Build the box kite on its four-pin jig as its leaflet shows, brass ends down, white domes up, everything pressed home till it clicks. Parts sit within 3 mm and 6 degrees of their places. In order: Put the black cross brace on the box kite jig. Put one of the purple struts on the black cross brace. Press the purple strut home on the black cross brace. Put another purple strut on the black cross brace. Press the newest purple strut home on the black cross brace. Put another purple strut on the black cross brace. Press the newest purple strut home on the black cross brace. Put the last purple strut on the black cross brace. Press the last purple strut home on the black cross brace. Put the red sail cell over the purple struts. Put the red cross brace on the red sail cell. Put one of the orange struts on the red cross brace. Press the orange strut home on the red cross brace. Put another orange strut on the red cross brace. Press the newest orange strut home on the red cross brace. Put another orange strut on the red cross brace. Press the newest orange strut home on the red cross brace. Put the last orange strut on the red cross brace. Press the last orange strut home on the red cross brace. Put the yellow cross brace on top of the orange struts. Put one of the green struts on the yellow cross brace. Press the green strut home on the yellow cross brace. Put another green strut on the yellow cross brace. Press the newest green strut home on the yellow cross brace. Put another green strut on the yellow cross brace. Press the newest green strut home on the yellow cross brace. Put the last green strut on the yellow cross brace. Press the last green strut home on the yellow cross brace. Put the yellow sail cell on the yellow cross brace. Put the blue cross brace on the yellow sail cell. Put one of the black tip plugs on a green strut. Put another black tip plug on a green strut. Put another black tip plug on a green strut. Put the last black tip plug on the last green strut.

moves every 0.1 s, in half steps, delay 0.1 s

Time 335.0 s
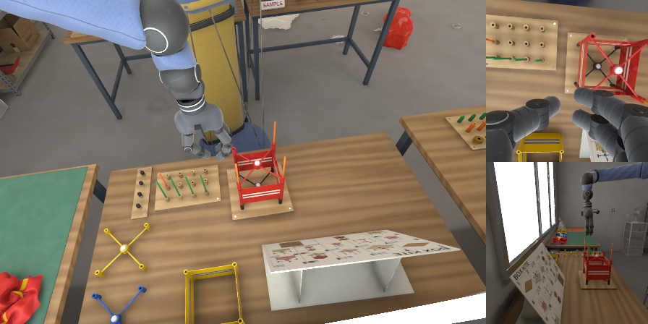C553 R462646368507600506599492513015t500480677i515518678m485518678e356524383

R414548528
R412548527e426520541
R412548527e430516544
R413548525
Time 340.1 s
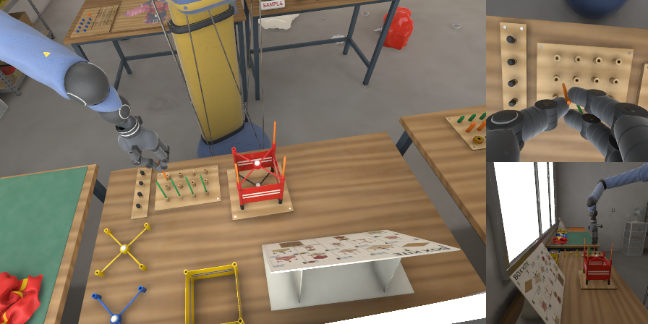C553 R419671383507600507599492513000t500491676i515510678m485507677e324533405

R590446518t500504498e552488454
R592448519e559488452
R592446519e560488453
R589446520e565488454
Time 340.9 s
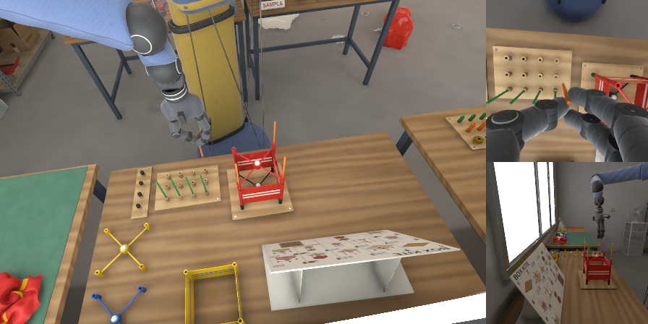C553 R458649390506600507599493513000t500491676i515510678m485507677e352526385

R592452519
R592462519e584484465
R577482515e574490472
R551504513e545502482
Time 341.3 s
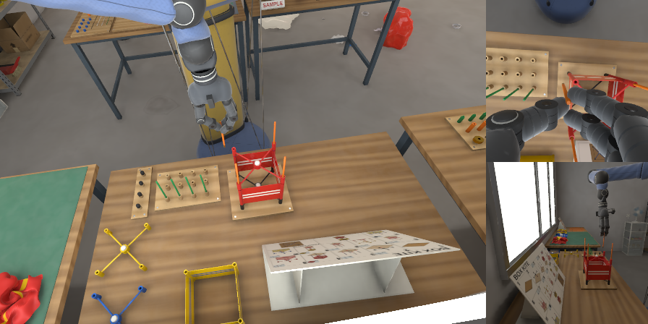C553 R477642393506600507599493513000t500491676i515510678m485507677e371522377

R525514507
hold
R500500503
hold
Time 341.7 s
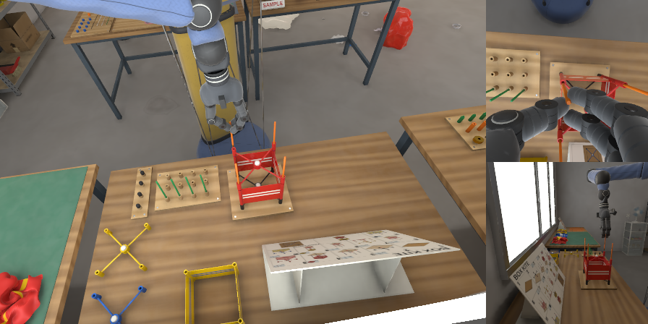C553 R480644394506599508599493513000t500491676i515510678m485507677e374523376

hold
hold
hold
R500502503
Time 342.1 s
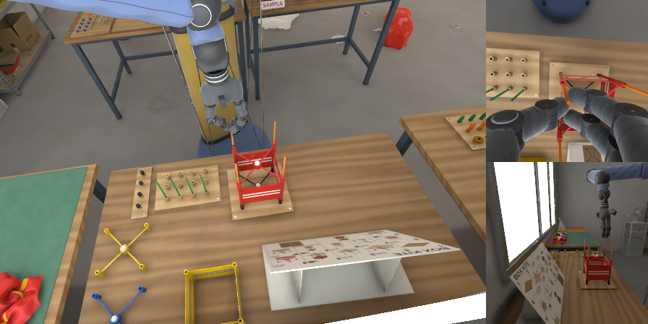C553 R480644394507599508599492513000t500491676i515510678m485507677e374523376

R499506502501500498500
R500508500504500498500
R502508501
R503508502
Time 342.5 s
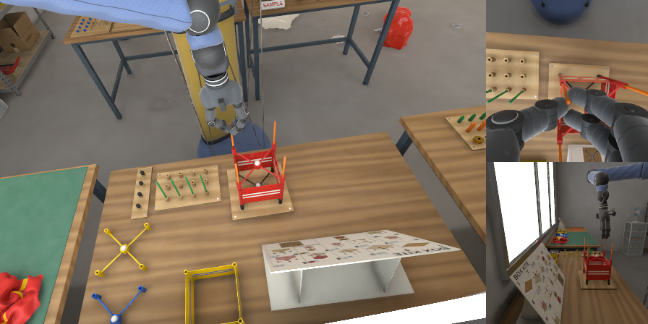C553 R480646393507599510599491513000t500491676i515510678m485507677e373525376

R503508502
R500508503
R500508503
R500508503
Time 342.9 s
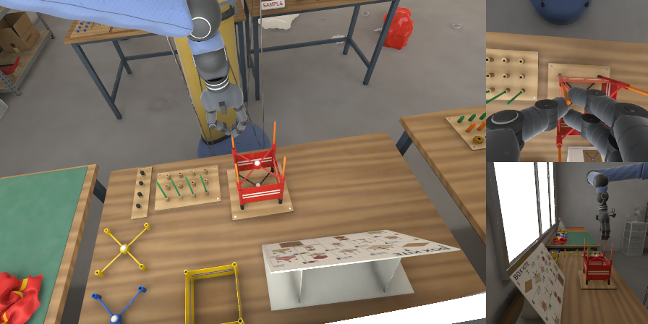C553 R480648393507599510599491513000t500491676i515510678m485507677e374526376

R500506503
R500502503
hold
hold
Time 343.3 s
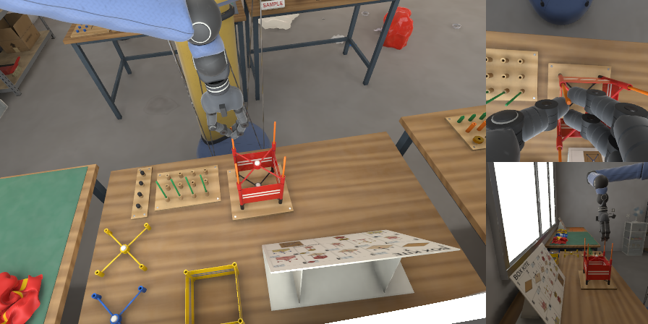C553 R480650393507599510599491513000t500491676i515510678m485507677e374527376

R500498503t500502499i500495498
R500500503t500501500i500498499
Rt500499500i500501500m500501500
Rt500498500i500502500m500503500
Rt500497500i500503500m500504500
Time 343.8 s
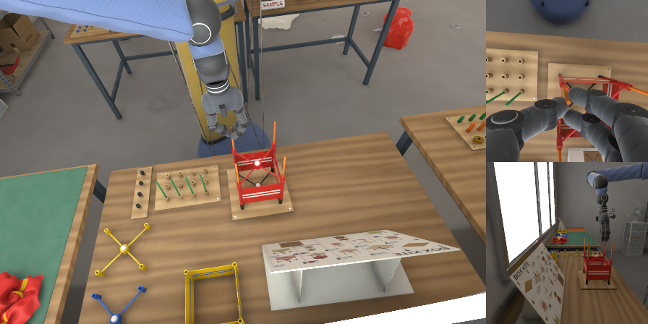C553 R480650393507599510599491513000t500490676i515511679m485507677e374527376

R502496504t500496500i500504500m500505500
R502482504t500493500i500506500m500507501
R502468504t500494500m500506501
R506458502m500505501
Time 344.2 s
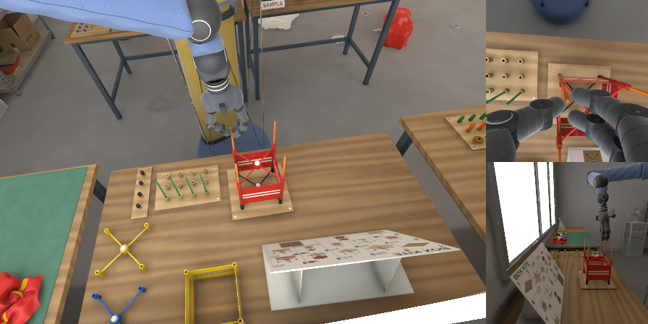C553 R480647393507599509599491513010t500483676i515517678m485514677e373526376

R512460502e503476500
R523474500
R528490500
R520498501
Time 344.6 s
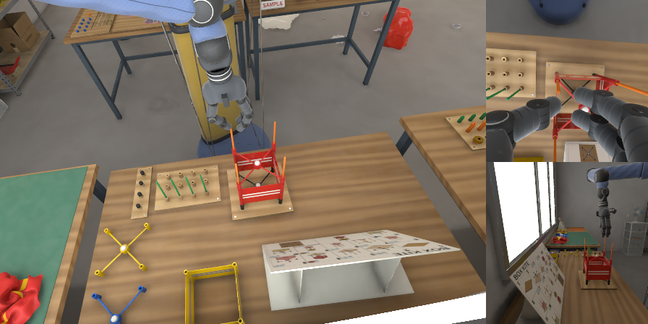C553 R485642393507599510599491513013t500482676i515518679m485517678e377522375

R507498501
hold
hold
hold
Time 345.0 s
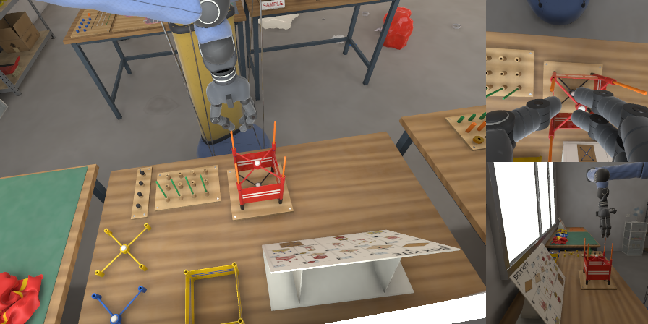C553 R485642393507599510599491513013t500482676i515518679m485517678e378522375

hold
R500500510
R497502523
R497504526
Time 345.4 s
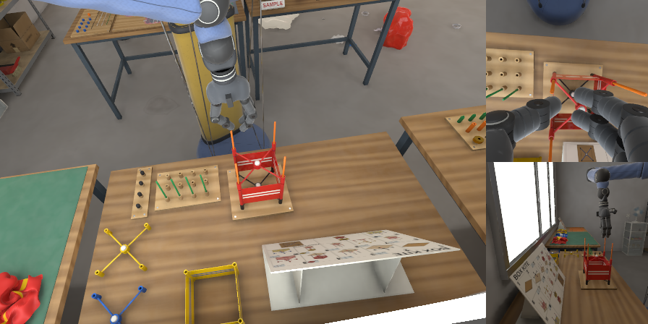C553 R485642395507599510599491513013t500482676i515518679m485517678e378523375

R498506516
R501506506
R502506501
R500506503t500498501
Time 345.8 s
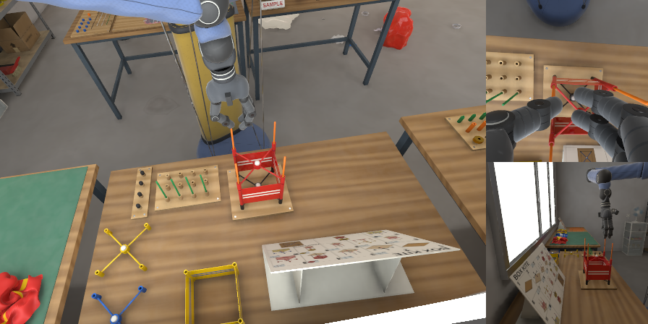C553 R485644396507599509599491513011t500484675i515518679m485517678e378524374

Rt500496502
R500504503t500495502
Rt500494503
R500506503t500493503
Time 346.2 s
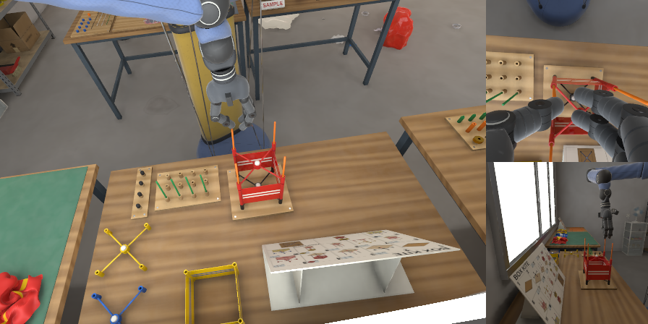C553 R485644396507599509599492513010t500485675i515518679m485517678e378524374

hold
Rt500492503
Rt500491504
Rt500491504
Rt500491504
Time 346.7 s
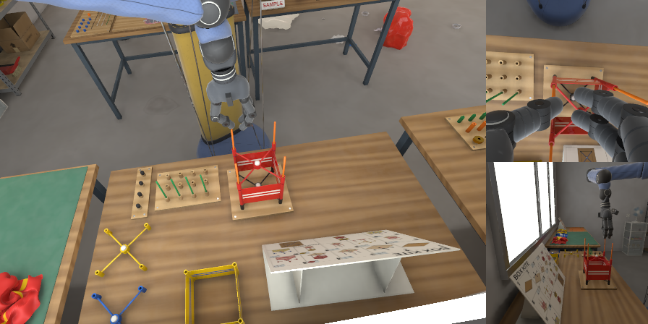C553 R485644396507599509599492513013t500482676i515518679m485517678e378524374

hold
R500496503500500500500t500483502i500508499m500509500
Rt500475501i500514499m500515500
R500486503t500477500
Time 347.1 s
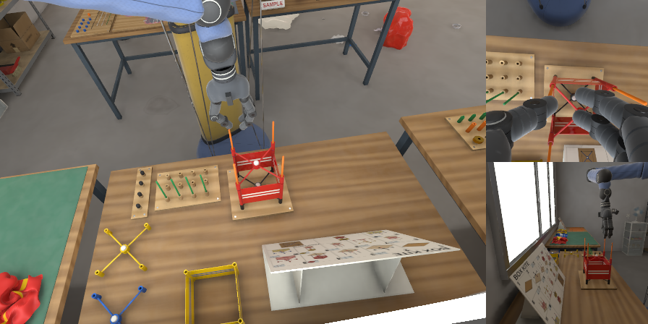C553 R485643396507599509599492513033t500469678i515524678m485524678e378523374

R499468504t500484499i500508500
R485462493t500501499
R457476474t500510499
R432498454499500502500t500511499e426498525
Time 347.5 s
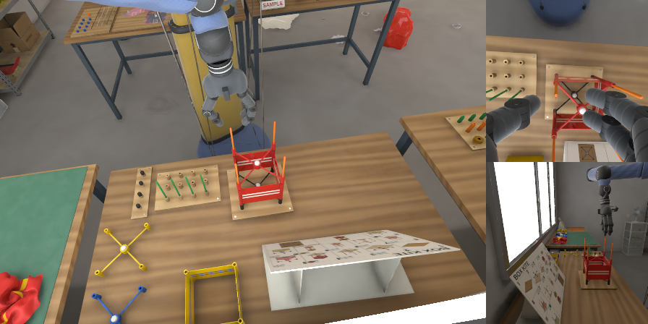C553 R480638393507599509599492513049t500460677i515532678m485532678e372521376

R421514445e424502529
R421528445496500502500t500503500
R424538447
R426544449498500503500
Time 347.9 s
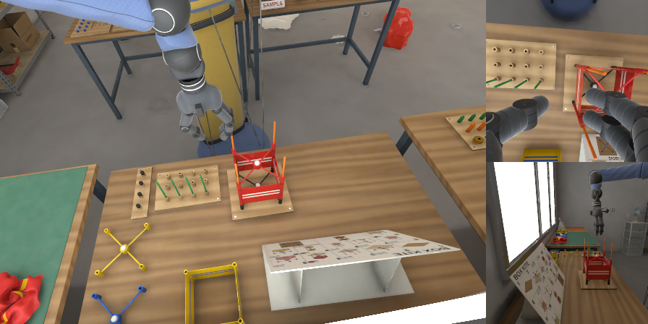C553 R463643381506599508599493513043t500466677i515532678m485532678e357523382

R427548450498500503500
R427550450496500502500
R427550450496502502500e457512522
R427548450496502502500
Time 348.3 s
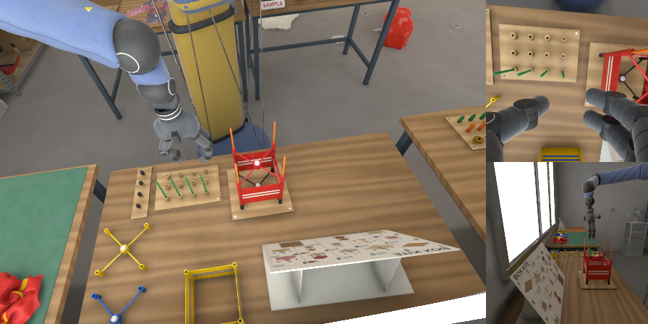C553 R447655369505600507599494513042t500467677i515532678m485532678e347527388

R429548448496500502500
R427550450496500502500
R427550450496500502500
R426550451496500502500e478516515
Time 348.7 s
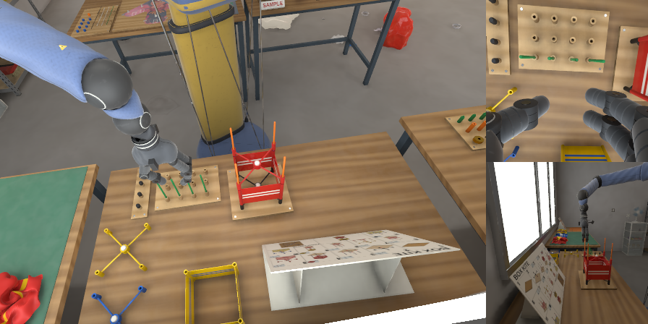C553 R432666357503600505599496513042t500467677i515532678m485532678e340531392

R427548450496500502500e483510512
R427548450496500502500e488512508
R427550450496502502500
R427550450496502502500
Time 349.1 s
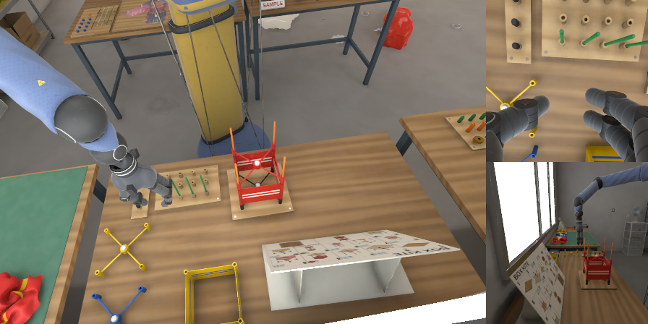C553 R416678346502600504599497513042t500467677i515532678m485532678e337533394

R427548450496500502500
R429548448496500502500
R427548450495500503500e509514495
R427548450
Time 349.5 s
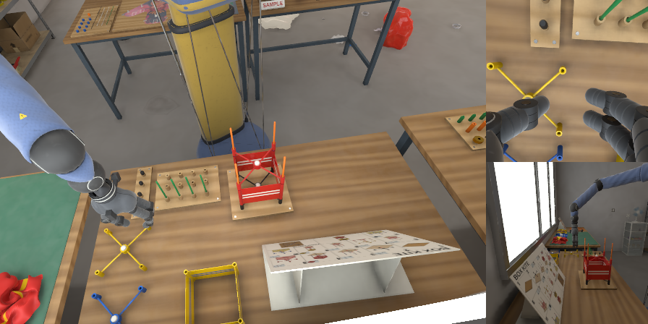C553 R400689334501600503599499513042t500467677i515532678m485532678e337537394

R432546451494500501500
R443542460
R463536476
R483524489
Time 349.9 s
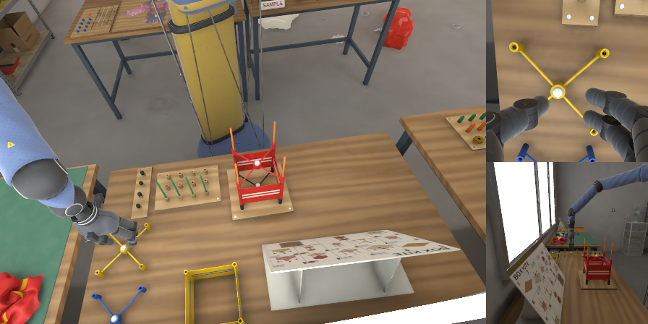C553 R387699325501600501599499513042t500467677i515532678m485532678e339541393

R496508499
hold
R502496504499500502500
hold
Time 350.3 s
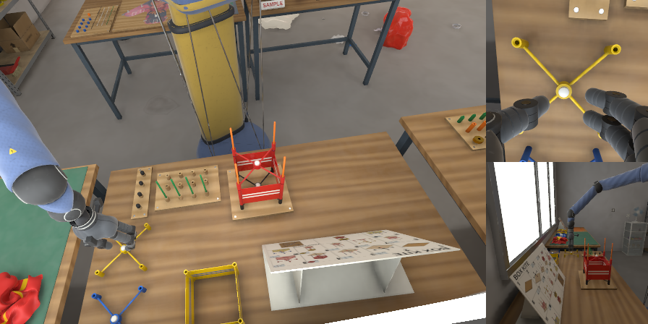C553 R387701325500600500599500513042t500467677i515532678m485532678e340542393

R500508503
R501524506499502502500
R502536507
R502540507e526524487
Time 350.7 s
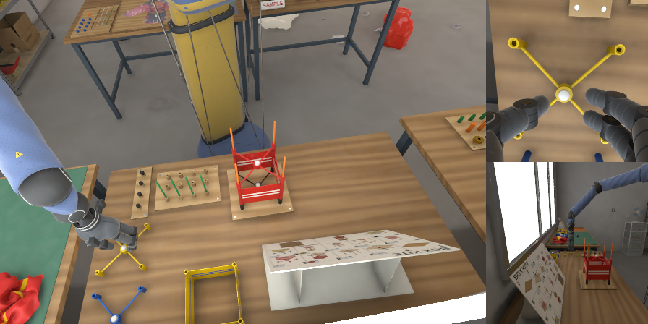C553 R387707325499600500599501512042t500467677i515532678m485532678e342544392

R499536504e526522487
R500530503e524520489
R500520503
R500508503
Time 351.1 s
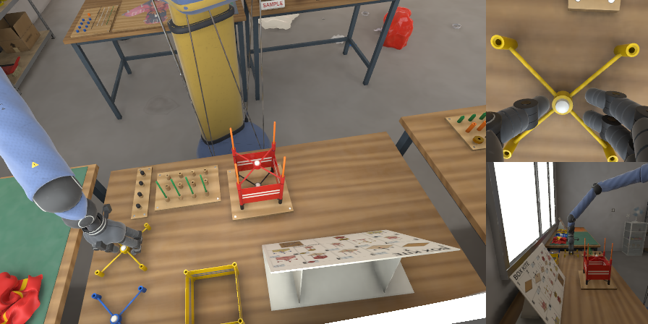C553 R387714326499600500599501512042t500467677i515532678m485532678e346547390

hold
hold
hold
R500496503t500505500i500496500m500496500
hold
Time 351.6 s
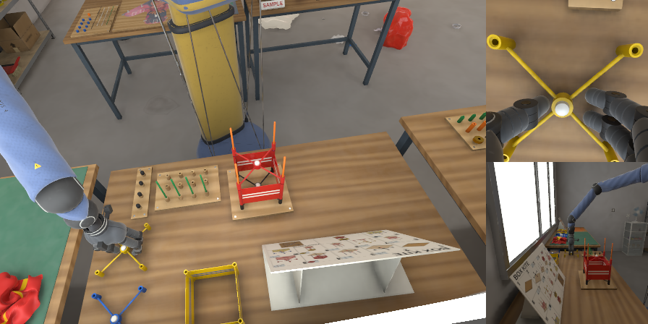C553 R387714326499600500599501512041t500468677i515531678m485531678e346548390

Rt500505500i500496500m500496500
Rt500505500i500496500m500496500
Rt500501500i500496500m500496500
Rt500501500i500501500m500500501
Rt500505498i500498499m500497499
Rt500511497i500495498m500494498
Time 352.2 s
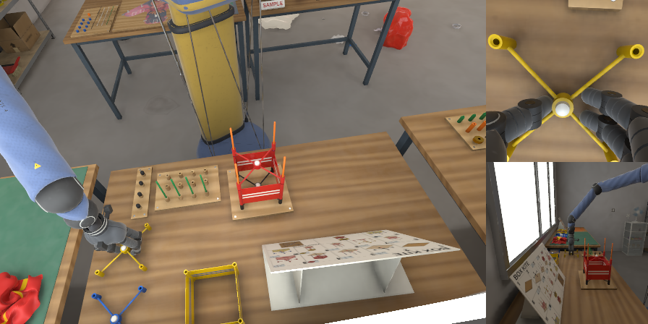C553 R387714326499600500599501512032t500472677i515527678m485527678e346548390

Rt500513496i500491498m500491497
hold
R500486503i500490498m500491498
R500466503
R506440505
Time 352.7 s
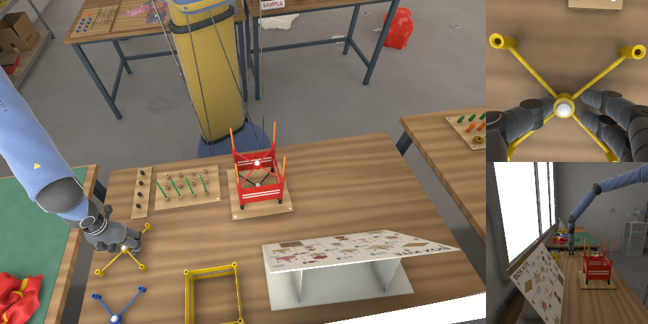C553 R387712326499600500599501512030t500474676i515527678m485527678e344546391

R516418512
R533410519
R558416530
R574424536e505474494
